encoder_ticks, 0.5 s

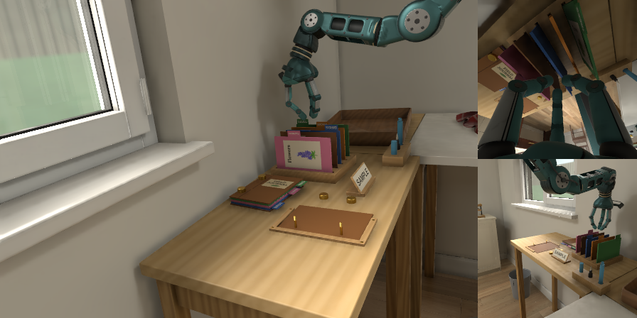R joints -1 34 70 20 -79 151, 581 48 173, -18 -1 -98, -83 -54 15, 18, tips 0 -17 152, 15 9 153, -15 9 153. Torso joints 811. Base. Camera 104 997 374, 60 -75 -28, -80 -59 -12
2032,2437,2839,2273,1149,3765,18,0,-17,152,15,9,153,-15,9,153,811,0,0,2048

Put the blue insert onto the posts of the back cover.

2033,2434,2832,2275,1159,3759,18,0,-17,153,15,8,153,-15,8,153,811,0,0,2048
